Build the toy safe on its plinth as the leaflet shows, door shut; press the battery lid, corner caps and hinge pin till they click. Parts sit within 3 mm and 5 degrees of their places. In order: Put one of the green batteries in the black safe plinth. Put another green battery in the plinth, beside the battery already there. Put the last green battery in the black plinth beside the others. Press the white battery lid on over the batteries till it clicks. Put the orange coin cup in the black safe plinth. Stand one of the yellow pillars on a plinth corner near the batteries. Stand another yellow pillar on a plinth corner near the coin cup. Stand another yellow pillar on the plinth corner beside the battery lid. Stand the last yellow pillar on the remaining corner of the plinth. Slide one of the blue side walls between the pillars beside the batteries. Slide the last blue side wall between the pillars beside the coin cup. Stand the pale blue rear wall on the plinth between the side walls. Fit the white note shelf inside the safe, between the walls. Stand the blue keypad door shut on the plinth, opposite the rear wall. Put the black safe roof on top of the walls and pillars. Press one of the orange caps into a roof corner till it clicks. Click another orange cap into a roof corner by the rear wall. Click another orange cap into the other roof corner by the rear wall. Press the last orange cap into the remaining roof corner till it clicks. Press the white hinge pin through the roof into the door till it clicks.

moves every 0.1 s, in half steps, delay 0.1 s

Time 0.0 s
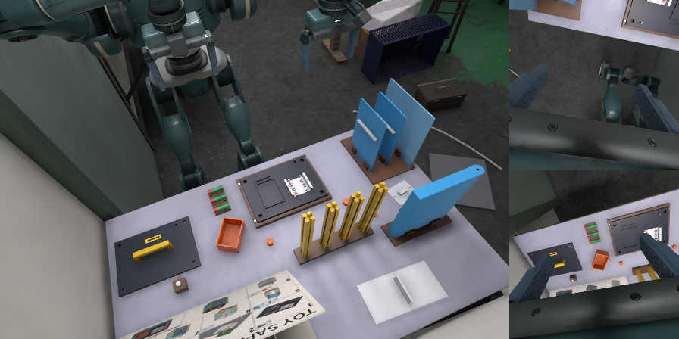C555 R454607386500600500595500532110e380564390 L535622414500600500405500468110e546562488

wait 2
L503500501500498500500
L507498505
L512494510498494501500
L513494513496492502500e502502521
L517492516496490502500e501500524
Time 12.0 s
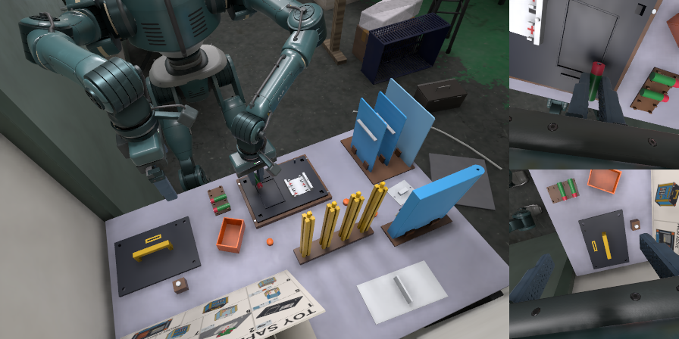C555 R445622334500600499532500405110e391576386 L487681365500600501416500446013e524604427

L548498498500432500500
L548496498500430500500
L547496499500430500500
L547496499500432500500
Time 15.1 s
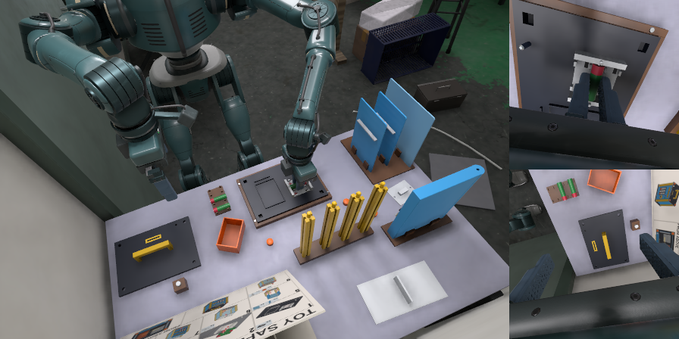C555 R445622334500600499532500405110e391577386 L513688365500600499535499406013e532607433

L500500500
hold
hold
L500500500500500500510
L500500500500500500505
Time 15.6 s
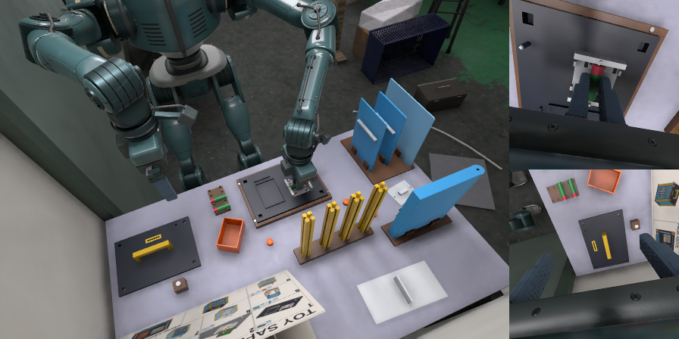C555 R445622334500600500532500405110e391577386 L513688365500600499535499406017e532607433

hold
hold
L500498500
L500482500
L500462500
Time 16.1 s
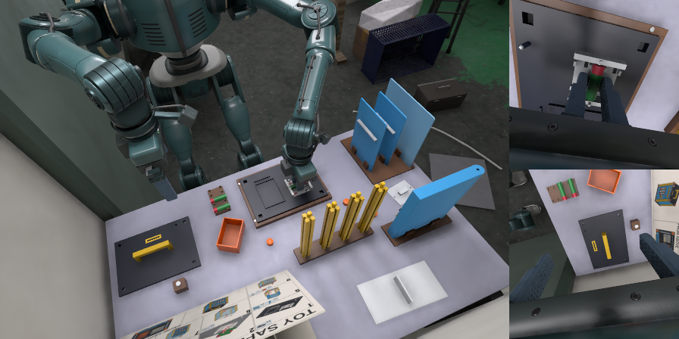C555 R445622334500600500532500405110e391577386 L513688365500600500535500406018e532607433

L500434500
L500412500e506450508
L500394500
L500394500
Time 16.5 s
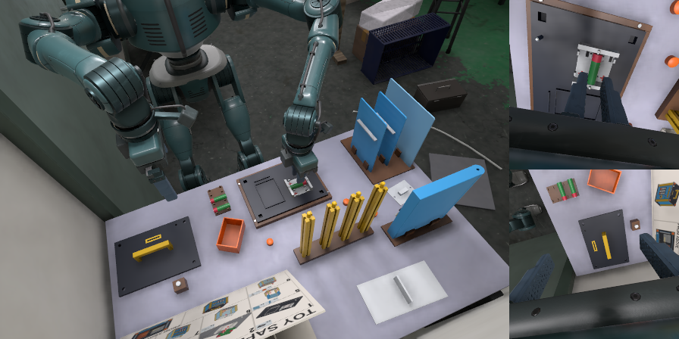C555 R445622334500600500532500405110e392577386 L513673364500600499535499406018e534598435

L500416500
L500446500
L500474500
hold
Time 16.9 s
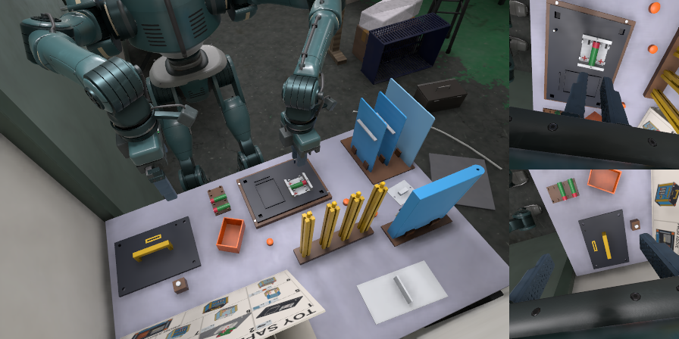C555 R445622334500600499532500405110e392577386 L513657365500600499536499407018e534592437

hold
hold
R500496500e503492501 L500498500e499492498
R500486500e503480501 L500486500e499482498
R500470500e502468499 L500470500e500470500
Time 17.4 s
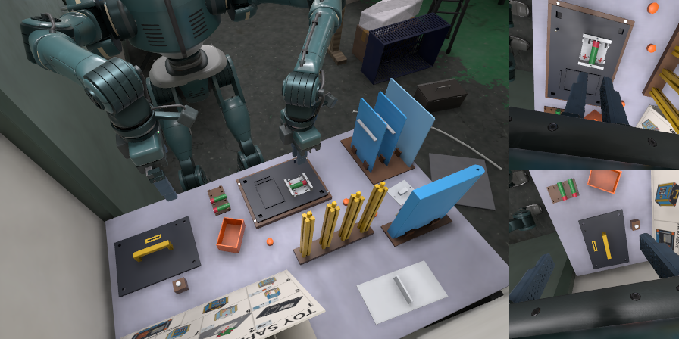C555 R445622334500600500532500405110e392575386 L514656364500600500536500407018e534590437

R500458500e502462499 L500458500e500462500
R500450500e505458502 L500450500e500456500
R500456500e503460501 L500456500e500460500
R500462500e500462500 L501462502e500462500
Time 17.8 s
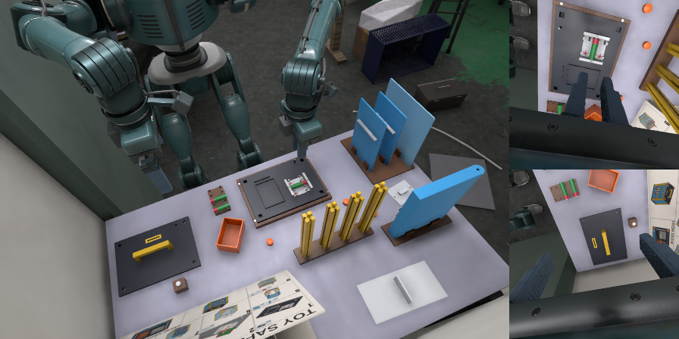C555 R445612333500600499532500405110e392567387 L513647364500600499536499407018e534582437

R500464500e500462500 L501464502e500462500
R500462500e502462499 L500460500e500462500
R500460500e502462499 L500462500e499462498
R500464500e499462498 L500464500e499462498
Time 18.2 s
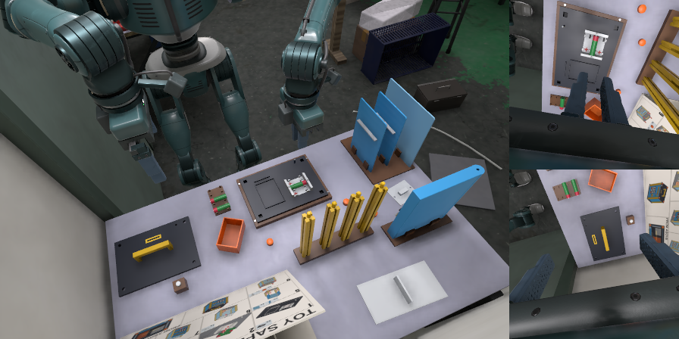C555 R445604334500600499532500405110e392559387 L513639365500600499536499407018e534574437

R500464500e499460498 L500462500e499462498
R500460500e500460500 L500460500e499460498
R500464500e499462498 L500466500e499462498
R500478500e496468497 L500478500e499470498
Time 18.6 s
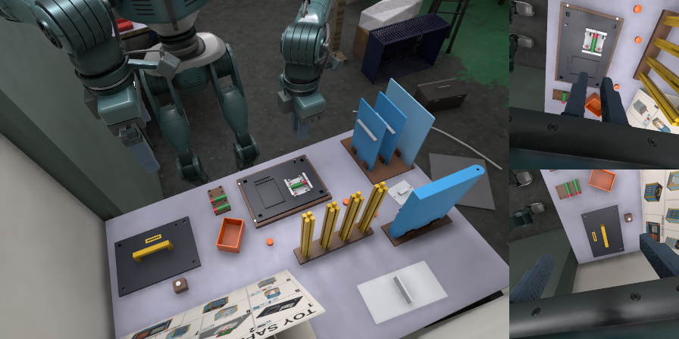C555 R445596333500600499532500405110e392551386 L514631365500600500536500407018e534566437

Re496484497
hold
hold
hold
